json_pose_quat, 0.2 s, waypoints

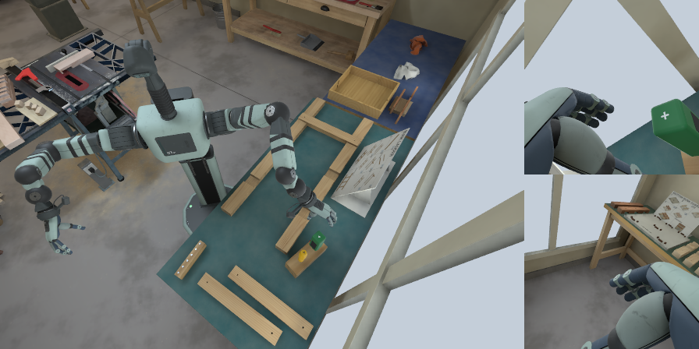R 451 -400 299, 16 43 -89, 94 -34 0, 80, tips 13 -7 104, 18 86 105, 3 86 105, -11 86 102. L 545 519 272, 10 10 -99, -51 -85 -13, 77, tips 12 5 105, 17 -84 105, 3 -85 106, -11 -85 103. Base. Camera 878 247 1206, -53 8 -84, 18 98 -2
{"right": {"position": [0.451, -0.400, 0.299], "rotation": [0.136, -0.797, -0.556, -0.192], "gripper": 0.080, "thumb": [0.013, -0.007, 0.104], "index": [0.018, 0.086, 0.105], "middle": [0.003, 0.086, 0.105], "ring": [-0.011, 0.086, 0.102]}, "left": {"position": [0.545, 0.519, 0.272], "rotation": [0.060, -0.961, 0.268, -0.036], "gripper": 0.077, "thumb": [0.012, 0.005, 0.105], "index": [0.017, -0.084, 0.105], "middle": [0.003, -0.085, 0.106], "ring": [-0.011, -0.085, 0.103]}, "base": [0.000, 0.000, 0.000]}

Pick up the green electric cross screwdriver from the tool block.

{"right": {"position": [0.450, -0.398, 0.300], "rotation": [0.135, -0.797, -0.556, -0.192], "gripper": 0.081, "middle": [0.004, 0.086, 0.105], "ring": [-0.011, 0.087, 0.102]}, "left": {"position": [0.544, 0.521, 0.271], "rotation": [0.058, -0.961, 0.268, -0.037], "index": [0.018, -0.084, 0.105], "ring": [-0.011, -0.084, 0.103]}, "base": [0.001, -0.003, -0.016]}
